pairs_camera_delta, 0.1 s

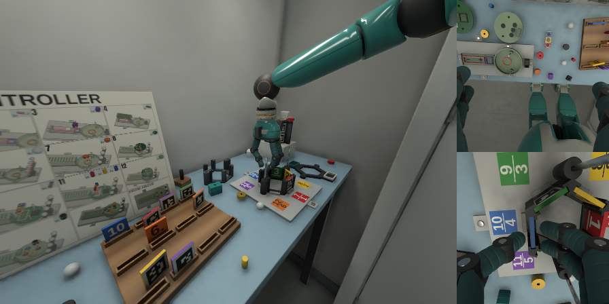R 122 41 503, 7 94 34, 67 21 -72, 15, tips 0 -17 145, 12 16 146, -12 16 146. L -312 -47 25, 0 93 36, 74 -24 63, 126, tips 0 75 145, 12 -74 147, -12 -74 147. Base. Head -42 21. Camera 287, 0 -93 -36

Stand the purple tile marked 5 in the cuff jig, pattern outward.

R: position x=-1 y=-13 z=-6 rotation rx=+0.0 ry=+0.7 rz=+0.3 grip=+1 thumb thumb_x=+0 thumb_y=+0 thumb_z=-1 index index_x=+0 index_y=+1 index_z=-1 middle middle_x=+0 middle_y=+1 middle_z=-1 | L: position x=+0 y=+0 z=+0 | base forward=+0 left=+0 turn_left=+0.0
